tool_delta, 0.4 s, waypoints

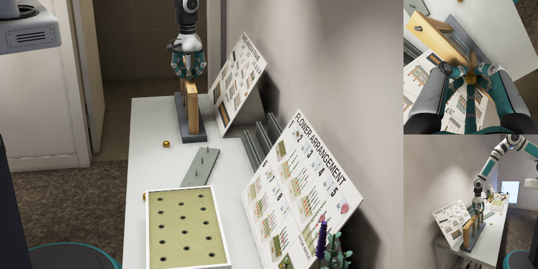R -57 584 1629, 0 100 0, -1 0 100, 30, tips 0 -23 146, 22 -7 146, 13 18 147, -13 18 147, -23 -7 146. Base. Camera 784, -1 45 89, 100 2 0

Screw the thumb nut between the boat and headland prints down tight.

R500500500500500400499t500500500i500500500m500500500r500500500l500500500
